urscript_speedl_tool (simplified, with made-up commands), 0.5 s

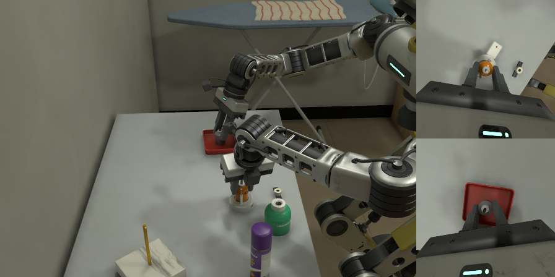R 13 730 1144, -32 93 -16, -44 0 90, 30. L 59 710 868, -9 94 33, 96 0 27, 30. Base. Camera 769, -2 55 84, 100 3 0

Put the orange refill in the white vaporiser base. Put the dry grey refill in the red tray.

right: speedl(in_tool([0.000, 0.000, 0.000, 0.00, 0.00, 0.00]), a=5)
right: rq_move(194)
left: speedl(in_tool([-0.010, -0.002, 0.027, 0.00, 0.00, 0.00]), a=5)
left: rq_move(192)
set_base([0.000, 0.000, 0.000])
